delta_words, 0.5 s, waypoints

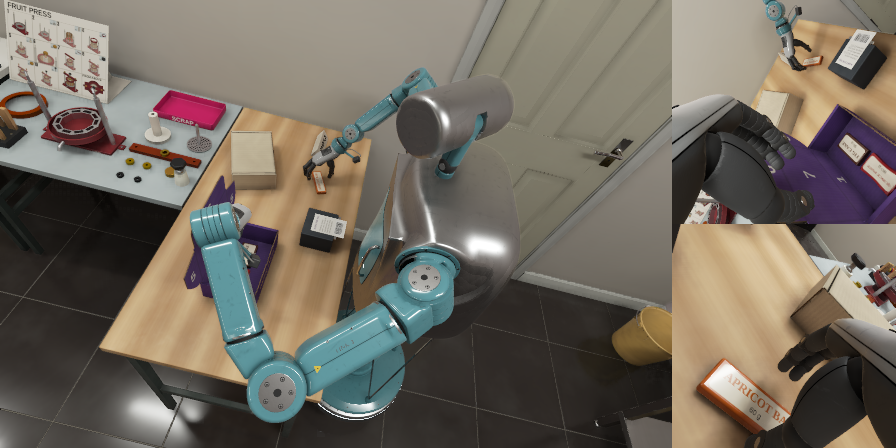R 105 1028 1058, 0 100 -1, -97 0 -22, 69, tips 15 5 125, 21 88 126, 4 89 125. L -123 707 495, -25 97 7, -27 0 -96, 35, tips 15 -22 124, 22 -72 125, 4 -72 125. Base. Camera 1070, 13 77 62, 99 -16 0

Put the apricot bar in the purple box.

R right 2 down 12 near 6 tipaway 0 close 19t500511500i500489500m500488500 L right 0 close 1t500500501i501500500m500501499 B500499500
